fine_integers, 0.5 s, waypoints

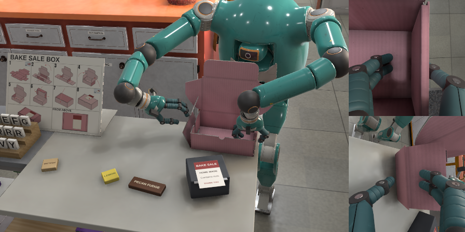R 522 -174 850, -50 65 -58, -9 63 77, 45, tips 0 -31 146, 12 31 147, -12 30 146. L 479 83 786, -41 -2 -91, -10 99 3, 52, tips 0 35 146, 12 -33 147, -12 -34 146. Base. Camera 1544 290 1600, -75 -36 -55, -40 91 -5
52175,-17367,85039,4125,-24292,-11225,4479,0,-3148,14564,1151,3059,14674,-1152,3024,14632,47941,8260,78553,1485,-27114,-57,5193,0,3523,14595,1151,-3345,14654,-1152,-3415,14650,0,0,0

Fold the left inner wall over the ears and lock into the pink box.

51449,-12582,85524,3419,-25099,-6611,4524,0,-3156,14587,1152,3052,14688,-1152,3105,14724,47845,8224,77635,1547,-26996,-301,6163,0,3523,14591,1152,-3382,14659,-1152,-5279,14835,14,6,-3
